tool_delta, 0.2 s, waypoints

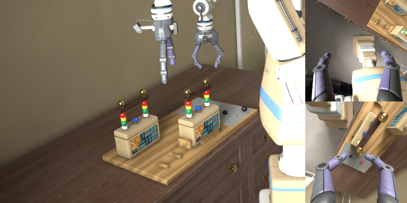R 156 542 1592, 0 100 0, -98 0 20, 46, tips 0 -32 146, 0 31 146. L 0 384 1130, 0 100 0, 19 0 98, 126, tips 0 75 146, 0 -74 147. Base. Camera 858, -5 39 92, 99 12 0

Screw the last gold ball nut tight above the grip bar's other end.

R512479475501500500503t500499501i500502500 L500500500 B500500500
